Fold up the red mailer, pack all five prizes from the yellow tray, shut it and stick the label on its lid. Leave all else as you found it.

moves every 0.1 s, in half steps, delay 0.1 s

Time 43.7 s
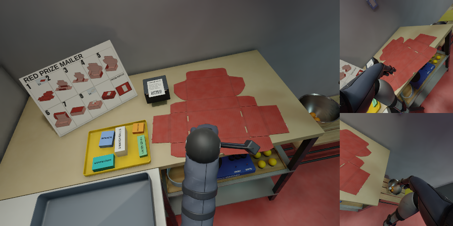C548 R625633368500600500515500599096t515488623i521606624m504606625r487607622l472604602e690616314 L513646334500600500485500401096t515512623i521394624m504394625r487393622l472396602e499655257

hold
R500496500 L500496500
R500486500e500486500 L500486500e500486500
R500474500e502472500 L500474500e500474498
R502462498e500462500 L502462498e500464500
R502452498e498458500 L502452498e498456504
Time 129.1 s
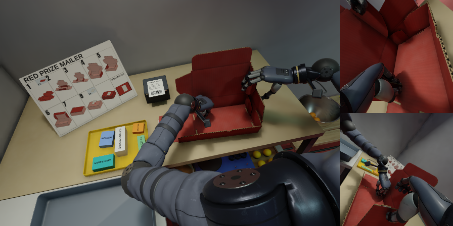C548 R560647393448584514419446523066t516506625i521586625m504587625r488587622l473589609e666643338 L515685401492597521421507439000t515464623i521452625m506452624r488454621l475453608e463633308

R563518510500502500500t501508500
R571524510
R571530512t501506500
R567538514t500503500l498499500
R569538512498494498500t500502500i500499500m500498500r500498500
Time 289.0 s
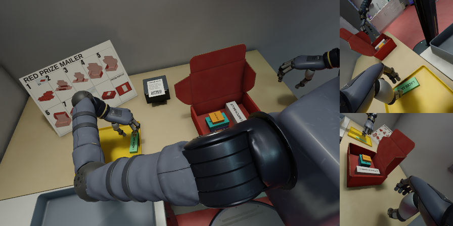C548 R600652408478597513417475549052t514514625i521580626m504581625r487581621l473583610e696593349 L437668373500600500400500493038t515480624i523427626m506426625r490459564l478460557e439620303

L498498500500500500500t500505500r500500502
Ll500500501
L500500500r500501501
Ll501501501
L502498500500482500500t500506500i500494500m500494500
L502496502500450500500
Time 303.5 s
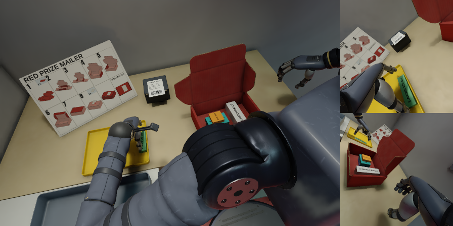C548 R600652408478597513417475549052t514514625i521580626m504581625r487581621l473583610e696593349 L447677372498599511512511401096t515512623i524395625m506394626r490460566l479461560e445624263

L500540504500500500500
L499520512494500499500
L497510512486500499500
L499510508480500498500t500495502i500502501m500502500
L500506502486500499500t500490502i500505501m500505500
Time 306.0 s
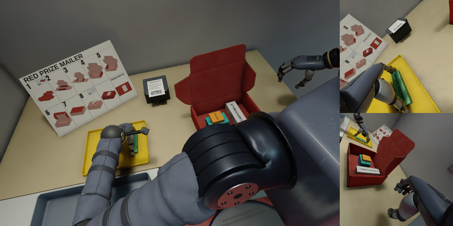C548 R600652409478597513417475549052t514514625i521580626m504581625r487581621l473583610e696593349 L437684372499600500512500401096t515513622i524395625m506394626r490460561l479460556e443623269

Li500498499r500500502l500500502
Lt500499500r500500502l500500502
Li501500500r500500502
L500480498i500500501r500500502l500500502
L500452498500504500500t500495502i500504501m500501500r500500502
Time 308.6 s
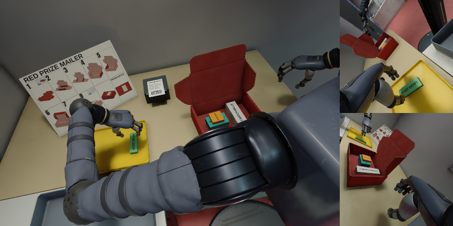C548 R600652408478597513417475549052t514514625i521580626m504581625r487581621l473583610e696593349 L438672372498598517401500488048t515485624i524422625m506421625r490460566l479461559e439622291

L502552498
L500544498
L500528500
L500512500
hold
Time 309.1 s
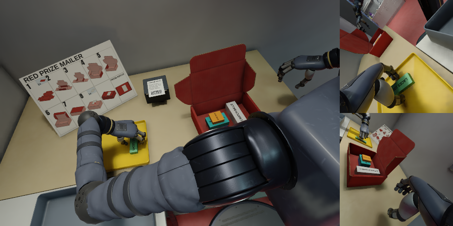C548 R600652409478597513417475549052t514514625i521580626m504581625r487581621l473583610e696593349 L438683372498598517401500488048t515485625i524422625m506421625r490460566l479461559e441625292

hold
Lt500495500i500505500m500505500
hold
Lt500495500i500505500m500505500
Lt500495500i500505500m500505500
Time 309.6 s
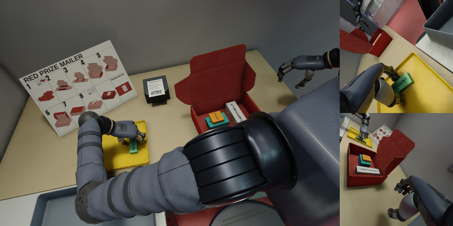C548 R600652409478597513417475549052t514514625i521580626m504581625r487581621l473583610e696593349 L438684372498598517401500488039t515481625i524426625m506426625r490460566l479461559e441625292

Lt500496500i500505500m500505500
Lt500496500i500505500m500505500
Lt500495500i500505500m500505500
Li500505500m500505500
Lt500498500i500501500m500501500
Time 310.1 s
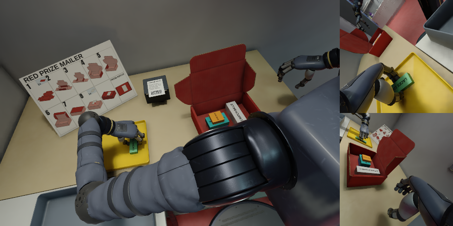C548 R600652408478597513417475549052t514514625i521580626m504581625r487581621l473583610e696593349 L438684372498598517401500488029t515477625i524433626m506433626r490460566l479461559e441625292

Lt500492498i499502499m500503498r500500499l500500499
Lt501486496i499505498m500505497r500500497l500500497
Lt501485496i499507498m500507497
Lt501485496i499508498r500500497
L500486500t501486497r500500497l500500498
L500448500l501500498
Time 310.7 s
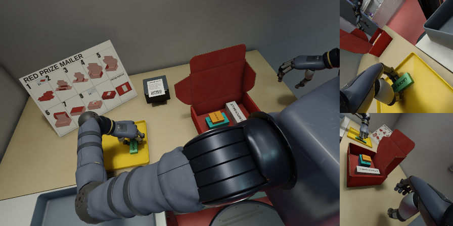C548 R600652409478597513417475549052t514514625i521580626m504581625r487581621l473583610e696593349 L438684372498598517401500488027t515475624i524433625m507432625r490460563l479460557e441625292

L502412500m499507498r500500497l501499498
L508398501r500500497l500499498
L526404504e480464494
L559422511500498500500m500507498r500499497l500500498
L591448518500496500500
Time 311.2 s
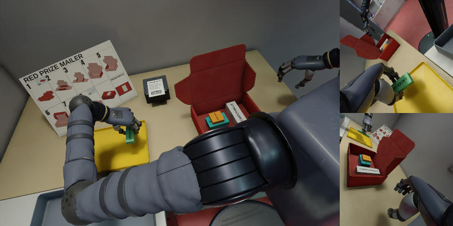C548 R600652408478597513417475549052t514514625i521580626m504581625r487581621l473583610e696593349 L443660372497598517401499488027t515475624i523433625m506433625r490460559l479459553e436617289

L611474522500494500500l500499498
L618492522500494498500
L620500523500494498500r499499499
L618502524
L614502524500496498500
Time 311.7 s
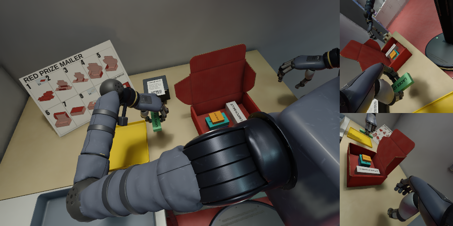C548 R600652408478597513417475549052t514514625i521580626m504581625r487581621l473583610e696593349 L474655378496598517402499483027t515475624i523433625m506433625r490459556l478459551e440624295

L610504524500496498500r500498499
L606504525500496500500
L606504525
L606504525502498498500
L604504525502496498500
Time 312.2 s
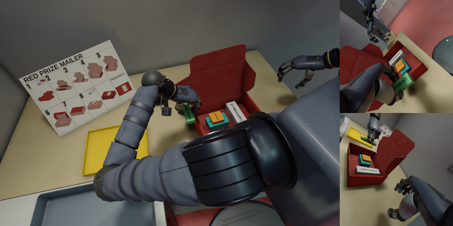C548 R600652409478597513417475549052t514514625i521580626m504581625r487581621l473583610e696593349 L504656385496599516402499480027t515475624i523433625m506433625r490457556l478458551e450633311

L604504525
L606504525500498500500
L606504525500496500500
L604504525
L604504525502498500500
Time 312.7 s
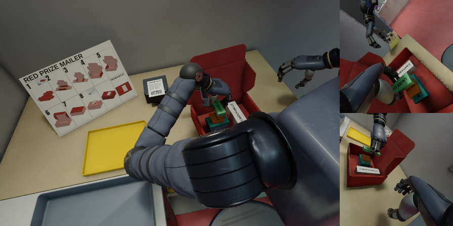C548 R600652409478597513417475549052t514514625i521580626m504581625r487581621l473583610e696593349 L534658393495599516403499476027t515475624i523433625m506433625r490457556l478458551e467640328

L592502522502498500500
L551502511
hold
hold
L496500500500500498500
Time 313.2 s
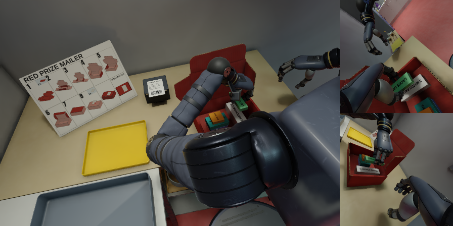C548 R600652409478597513417475549052t514514625i521580626m504581625r487581621l473583610e696593349 L549658396495598517403499475027t515475624i523433625m506433625r490457556l478458551e476641334

hold
L502508500
L502534498e506516482
L500554498
L498558500
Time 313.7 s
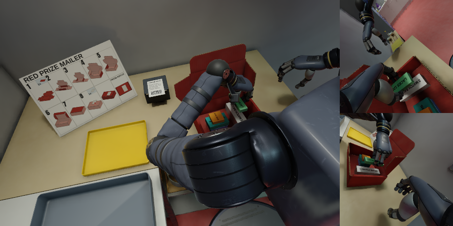C548 R600652409478597513417475549052t514514625i521580626m504581625r487581621l473583610e696593349 L549664396495599517403500475027t515475624i523433625m506433625r490457556l478458551e477644331

L498550500
L500538500
L500524500
hold
Lt500491498i500504499m500504499
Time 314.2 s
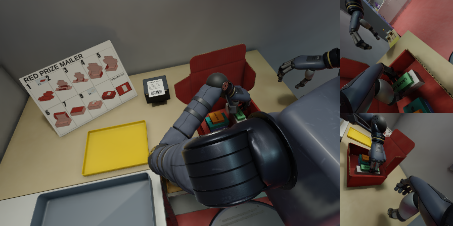C548 R600652409478597513417475549052t514514625i521580626m504581625r487581621l473583610e696593349 L549674396496598517403500475027t515475624i523433625m506433625r490457556l478458551e477646328

L500504500t500498500i500501500m500501500
Lt500501500i500499500m500499500
Lt500502500i500497500m500497500
Lt500503500i500496500m500496500
Lt500505500i500493500m500494500r500501501l500500501
Lt500508500i500488501m500492500r500502504
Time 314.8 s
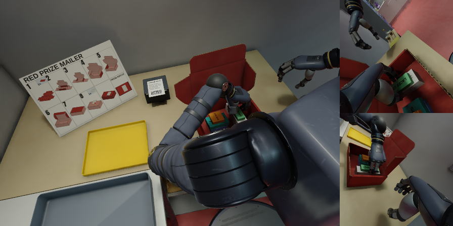C548 R600652408478597513417475549052t514514625i521580626m504581625r487581621l473583610e696593349 L549674396496598517403500475035t515479625i523429625m506428625r490457556l478458551e477646328

Lt500506500i500488501m500493500l501502505
Li500490500r500502506l500501503
Lr500500504l501503504
L500486500i500501500r500500502l501502503
L500452500i500504500r500500502
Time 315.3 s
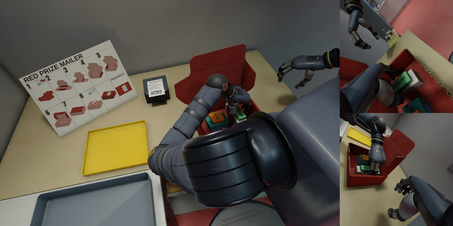C548 R600652409478597513417475549052t514514625i521580626m504581625r487581621l473583610e696593349 L549673396495598517403500475051t515485625i523417625m506421625r490459563l479462557e477646328

L500432500i500505500r500501503l500500502
L500456498r500500502
Lr500500502
Ll500499501
hold
R500498500 L500498500
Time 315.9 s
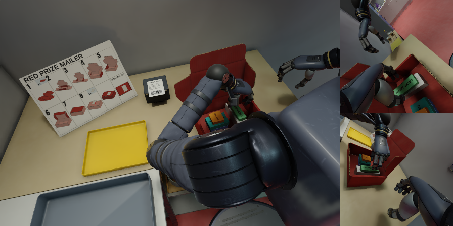C548 R600652409478597513417475549052t514514625i521580626m504581625r487581621l473583610e696593349 L549664396495598517403500475049t515485625i523421625m506421625r490460566l478461559e476643331

R500486500e500486500 L500486500e504488498
R500470500e500470500 L500470500e504472498
R500458498e500458500 L500458500e500460500
R500454498e500456500 L500456500e500458502
R500458500e500460500 L500458500e500458500
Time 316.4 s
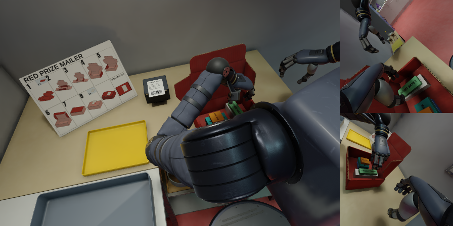C548 R600644408478597513417475549052t514514625i521580626m504581625r487581621l473583610e696585349 L549656396495598517403500475049t515485625i523421625m506421625r490460566l478461559e477635332

R500472500e500470500 L500470500e500466496
R500488500e500486500 L500488500e500482496
Re500498500
hold
hold
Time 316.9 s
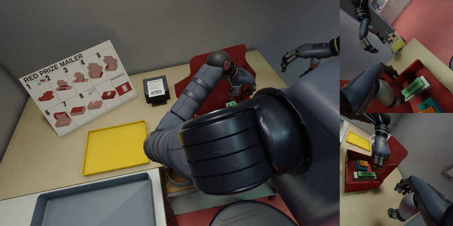C548 R600640408478597513417475549052t514514625i521580626m504581625r487581621l473583610e696581349 L549652396495598517403500475049t515485625i523421625m506421625r490460566l478461559e477631331

hold
B499500500
B490500500
R500498500 B475500500
B461500500
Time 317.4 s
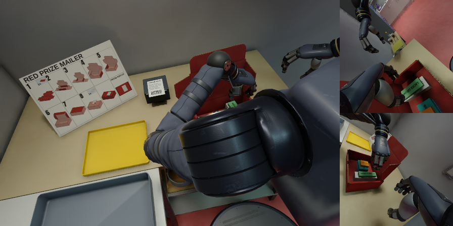C548 R601641405478597512417475549052t514514625i521580626m504581625r487581621l473583610e697581344 L550653393496599516403500476049t515485625i523421625m506421625r490460566l478461559e478631327

B454500500
B454500500
B461500501
R497504508 B476500501
hold
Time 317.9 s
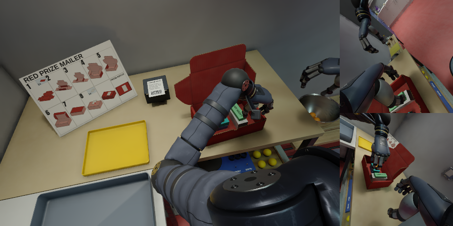C548 R608639383478597513417474549052t514514625i521580626m504581625r487581621l473583610e703581325 L557651371495598517403500476049t515485625i523421625m506421625r490460566l478461559e484631308

hold
hold
hold
hold
hold
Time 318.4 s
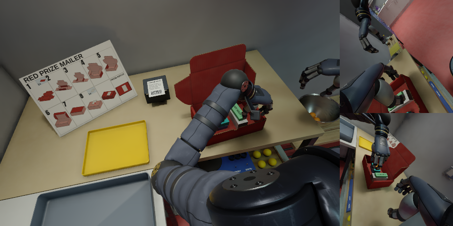C548 R607640383478597513417475549052t514514625i521580626m504581625r487581621l473583610e703581324 L557652371495598517403500475049t515485625i523421625m506421625r490460566l478461559e484631306

hold
hold
Le492492503
Le473474514
Le460458521
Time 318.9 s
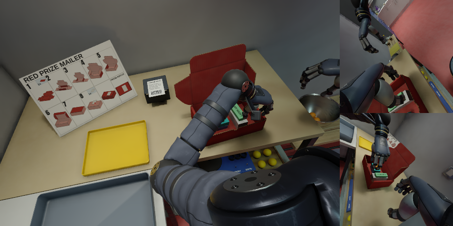C548 R608640383478597513417475549052t514514625i521580626m504581625r487581621l473583610e703581323 L557652371495598517403500476049t515485625i523421625m506421625r490460566l478461559e481628308

Le458452522
Le460450525
L500500500e464448523
Le477462516
hold
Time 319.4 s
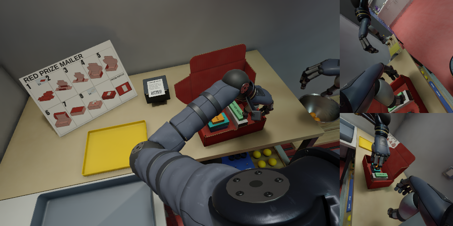C548 R607640383478597513417475549052t514514625i521580626m504581625r487581621l473583610e703581323 L557652371495598517403500476049t515485625i523421625m506421625r490460566l478461559e472616314

hold
hold
hold
R465522507498484496500t501501500i500499500r500497500l500498500 L478468518505472492500t500498500m500501500
R429544512499468492500t501507500i500496500m500498500r500495500l500495500 L458436539512442483500t500494499i500503500m500503499r500500499l501500499
R413550512499460490500t500504500m500497500r500497500l500499500 L452430544514432479500t500498500i500501500m500501500r499500500l501500500
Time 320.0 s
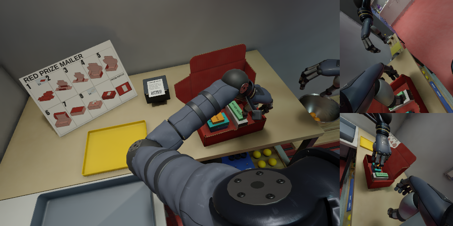C548 R602643384479597510412476542051t515514625i521580626m504581625r487580621l473582610e697597327 L554647374497598519408504461048t515484625i523421625m506422625r490460566l478461559e469616311

R413550512499460490500t500505500i500495500m500495500r500495500l500497500 L452432542514434481500t500493499i500504500m500504499r500500499l500500499
R413550512497460490500t500503500i500495500m500495500r500496500l500497500 L452432540512434481500t500499500i500501500m500501500r500500501l500500501
R415548511497460490500t500504500i500494500m500495500r500495500l500497499 L456432540512432481500t500494500i500503500m500503500r500500499l500500499
R417548511499462492500t500504500m500495500r500496500l500497500 L458432540514432481500t500500501i500501500m500500501r500500501l500500501
R423546511499464492500m500499500l500496500 L458432542514432481500t500501500i500499500m500499500
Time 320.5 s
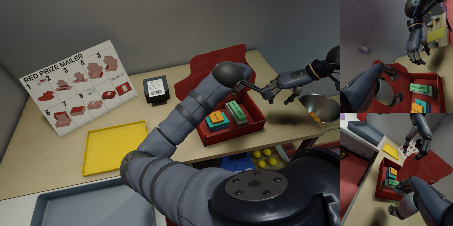C548 R579657387486599501401486506037t515521625i521571626m504574625r487573621l473576609e671618344 L541628386500595530452526416037t515478624i523425625m506425625r490460565l479461559e470619308

R451528508501478494500t501510498i500494499m500497499 L458432546512434483500i500501500m500501500
Rt500501500i500499500m500498500 L459432553512436483500t500501500m500502500
Ri500501500 L470438568511448487500
R504498498 L481450583507464493500
L487464597502482498500e537460557
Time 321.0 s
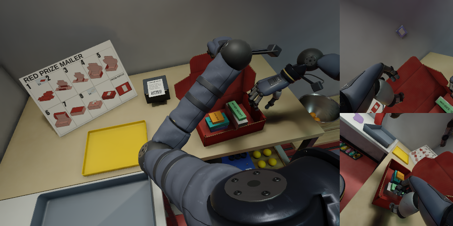C548 R570662388490599499401490492030t515525624i521569625m504570625r487571621l473573609e663620348 L530610402496592539508539408038t515480624i523426625m506427625r490460566l478461560e482617320

L493478598502494500500e530458549
L499490560
L502496518
hold
L500500498500500500500
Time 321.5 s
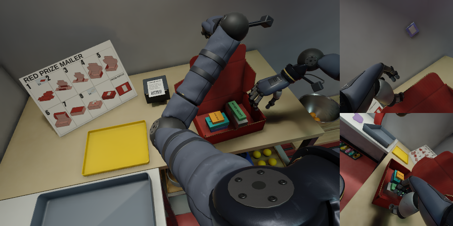C548 R570663388490599499401490493031t515524625i521570625m504570625r487571621l473573609e663620348 L529605418494592539514540409037t515479625i523427625m506427625r490460566l478461560e486611327

L500502500
hold
L500502500
L500502500
hold
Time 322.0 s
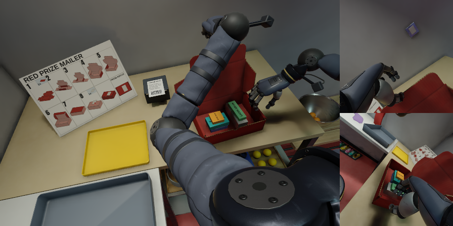C548 R570663388490599499401490493031t515524625i521570625m504570625r487571621l473573609e663620348 L529605418494592539514540409037t515479625i523427625m506427625r490460566l478461560e486611327

hold
hold
R500528500500500496500t500501500i500499500m500499500r500499500l500499500
R498554500501500492500m501500500r500498500l500497500 L500502500t500498500i500503500m500502500
R496562498499498492500t500505499i500497500m500499500 L500516500492500499500t500495499i500502500r500500499
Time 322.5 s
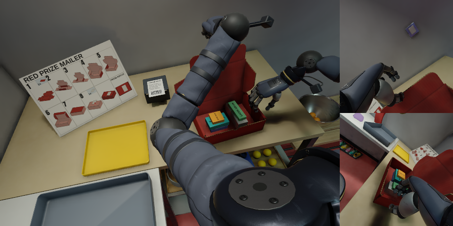C548 R570668388493600500401493493030t515524625i521569625m504570625r487570621l473572609e662622348 L529606418494592539514540409037t515479625i523427625m506427625r490460566l478461560e486612327

R496562498501498492500t500502500m500497500r500498500 L500530498486500499500t500497500i500502500m500503500r500500499
R496562500501500490500t500505499i500497500m500498500l500499500 L500534498484500499500t500495499i500502500m500502499
R496558500501500490500t500502500i500497500m500497500r500497500l500497500 L502536500482500496500t501487497i500506499m500506498r500500498l501500498
R498540500501500494500t500504500i500496500m500495500r500496500l500495500 L500536500482500496500t500497500i500504500m500504500r500500501l501500500
R500524498502500496500t500507499i500495499m500498500r500494500l500494500 L500534498486500499500t500499501i500504500m500503501r500500501
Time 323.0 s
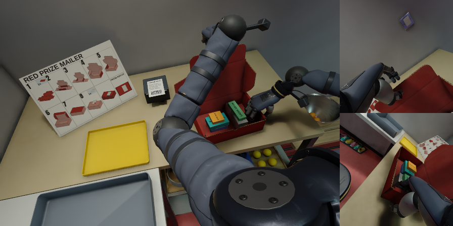C548 R570684388501600499400500492021t515529624i521565625m504566625r487566621l473568610e656626347 L529615418496597525514525404020t516468623i523433625m506433624r490460565l479461559e488612327

R498516498502500496500t500501500i500497500m500497500r500498500l500497500 L500520496500500500500t499502502i500503501m500502502l500500501
R500518498501500494500t500502500i500496500m500495500r500495500l500501500 L503506492516500501500t500499501i500504501m500504501
R504526498501500492500t500501501r500495500l500502500 L501500492522500504500t500496500i500504500m500505500
R506532499499500492500t500498501i500498501m500496501 L503502494524500504500t500495500i500506500m500506500
Ri500498501m500496501r500495500 L503506488536500505500t500495500i500506500m500506500
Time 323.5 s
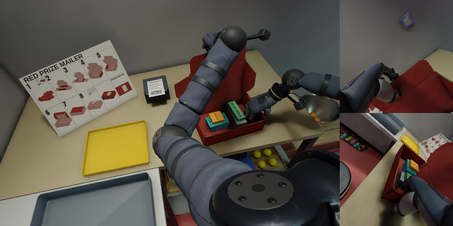C548 R568685388503600501400503492013t515530625i521557624m504559624r487559621l473566610e654626348 L529618416494593536514537408014t515468624i523438626m506439626r490460566l479461560e486617322

Ri500499501m500497501r500495500 L506508480548500506500t500496500i500506500m500506500e475548442
Ri500498501m500496501r500495500 L508508475551498509500t500495500i500507500m500506500e480550436
R516532499t500502499i500498501m500496501r500495500 L508512475553500509500t499500500i500502500m500506500
Ri500498501m500496501r501500500 L508520477553500509500t500494498i499506498m500503498
Ri500496500m500496500r500500499 L508530481551500509500t502480492i497513494m499507495r500500498l500500498
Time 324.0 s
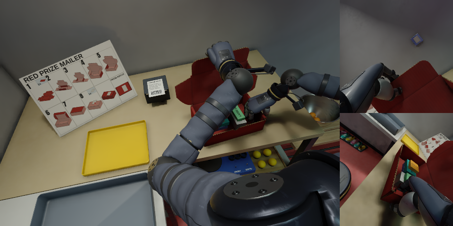C548 R567685388502600501400502492012t515527625i521553625m504553625r487554622l472566610e653626348 L531618409488565575510576436007t515465625i525440627m506447626r490460566l479461560e483631305

Rt501518495i500495497m500498498r501497499l500499500 L507540487541500508500t504469486i496521491m499512492r500500497l501500497e511540443
Rt503531489i499489494m500495496r500496498l500498499 L507552491526500504500t503475489i496518493m499511494r500500498l501500498
Rt505539483i499484491m501493495r501495498 L509564487t501494499i499503500m500504499r500500501l500500501
Ri499485493l500498500 L512574481t500508502i500494502m499500500r500500502
L509584487496502502500t500512503i501494501m500501499
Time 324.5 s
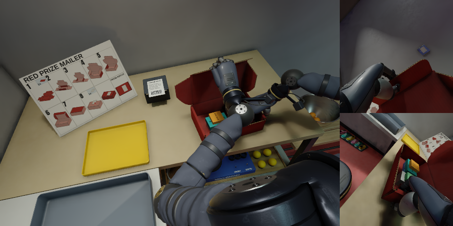C548 R568685388503600501400503492004t514532624i519549623m505553623r488555622l472564609e654626348 L533628403486546588508589455001t515458622i524441627m506442627r490460565l479461559e486639292

Rt505534485 L506580499t500507502i501498500m500505498r500500501l500500501
Ri501488495r500495498l500498500 L503570510496500500500t500503501i500499500m500507498e507506495
L503560516t500505500i499496499m500507495
L497534516t500514499i499488498m499491496
Rl501498500 L497516510t500511500i499490499m499487497
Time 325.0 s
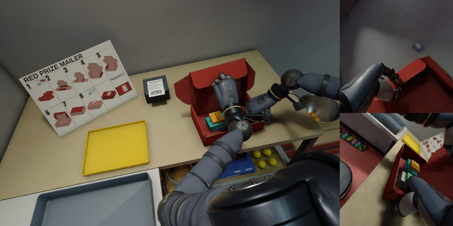C548 R568685388504600500400504491004t512532624i517549623m505552623r487555622l472562609e654626348 L533642403487546588507589454021t515471625i524433626m507437625r490460566l478461559e487641290

Li500495500m499488499
Lm500493499
Rl500498500 Li500501500m500496500
L499500506498500500500m500499501
L503478492494500499500i500502499m500503502
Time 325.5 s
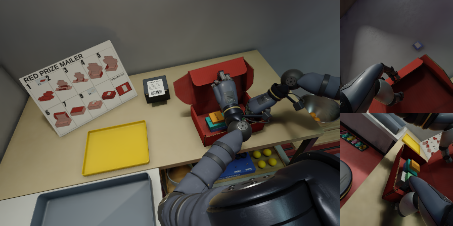C548 R568685388504600500400504491004t513532624i518549623m505552623r487555622l473559609e654626348 L533642403487547587507588454038t515478625i524427626m506424624r490460566l478461559e487641289

Rl500498500 L506460480492500499500m500504502
L505470486494500499500
hold
Rl500498499
Lm501501500
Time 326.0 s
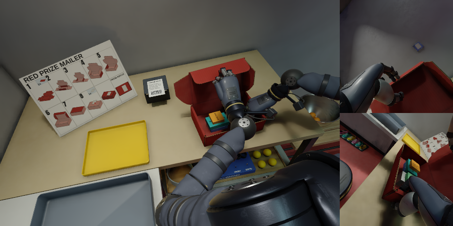C548 R568685388504600500400504491004t513532624i518549623m505552623r487555622l472558609e654626348 L534636399487550586507587451035t515478625i524428625m506427626r490460566l478461559e486641288

L502498500498500500500
L511464471490500497500m500502500e490496495
L511434443481498492500m500502499e489496491
L483458446478488472500m500501499e498506476
L449502465480478448500m500499500e507514461
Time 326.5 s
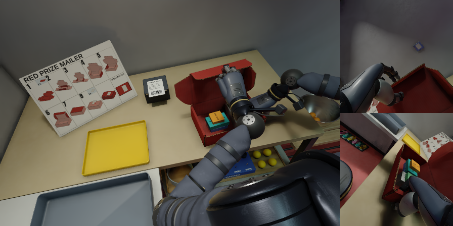C548 R568685388504600500400504491004t513532624i518549623m505552623r487555622l472557609e654626348 L533627388490560579518579442034t515478625i524428625m507429625r490460566l478461559e484641285

L432522478484472436500e510516457
L429524482484472434500e509514461
L431524480482472436500e509512465
L431524480482472436500e507508468
L423526485480474436500e494500471
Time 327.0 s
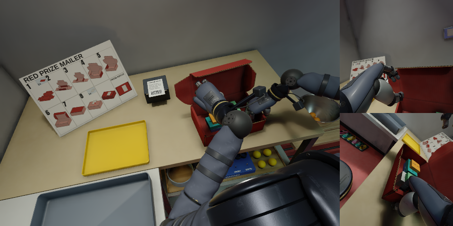C548 R568685388504600500400504491004t513532624i518549623m505552623r487555622l472557609e654626348 L515633381513572568572540444035t515478625i524428625m506428625r490460566l478461559e486644274

L416528495479484438500e474490474
L410530520480506452500
L408530546483530466500
L416520565489546483500
L427514572497554494500
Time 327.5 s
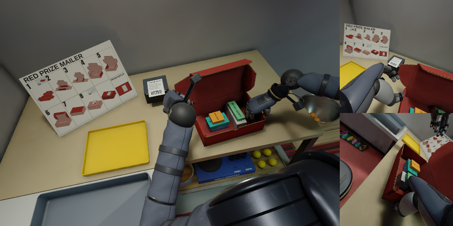C548 R568685388504600500400504491004t513532624i518549623m505552623r487555622l472557609e654626348 L493640386549571550572500430035t515478625i524428625m506428625r490460566l478461559e468634272

L435512573500554500500
L438512571502552502500
L442512567502548500500
L462508547502530500500
hold
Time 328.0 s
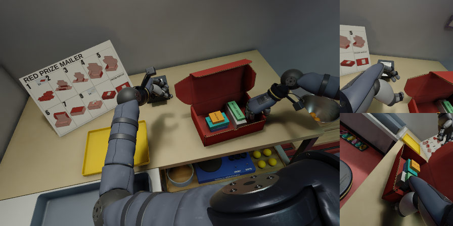C548 R568685388504600500400504491004t513532624i518549623m505552623r487555622l472557609e654626348 L478642401567570525536500407035t515478625i524428625m506428625r490460566l478461559e457619287

hold
hold
L501504506
hold
L501504508
L501504510
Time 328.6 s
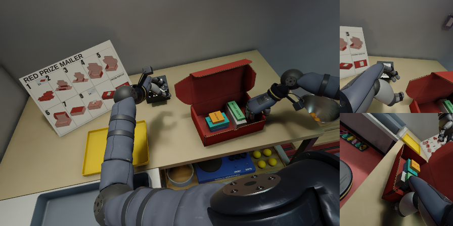C548 R568685388504600500400504491004t513532624i518549623m505552623r487555622l472557609e654626348 L478642402566570525535500406035t515478625i524428625m506428625r490460566l478461559e457619288

L501504510
hold
hold
L519506508500502500500t500499500i500501500m500502500
L537510513t501494499m500503499
